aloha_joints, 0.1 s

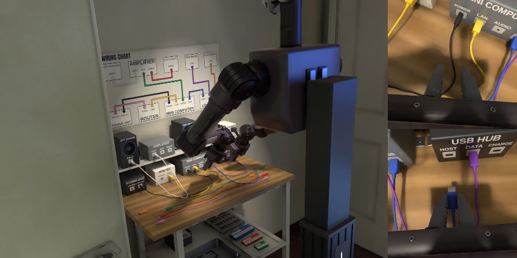R joints 18 28 -41 83 -14 -52 59, 581 -167 906, 56 0 -83, 0 -100 0, 15. L joints 39 17 -71 80 -28 -74 113, 542 36 931, 53 18 -83, 33 -94 0, 25. Torso joints 916. Base. Camera -699 907 1565, 81 -53 -27, -56 -82 -7
[0.672, 0.300, -1.239, 1.402, -0.484, -1.296, 1.968, 0.22, 0.313, 0.490, -0.717, 1.457, -0.252, -0.903, 1.031, 0.13, 0.916, 0.000, 0.000, 0.000]

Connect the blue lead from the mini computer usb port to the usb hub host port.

[0.607, 0.388, -1.142, 1.489, -0.524, -1.362, 2.028, 0.22, 0.381, 0.434, -0.728, 1.326, -0.250, -0.857, 1.005, 0.00, 0.916, 0.000, 0.000, 0.000]
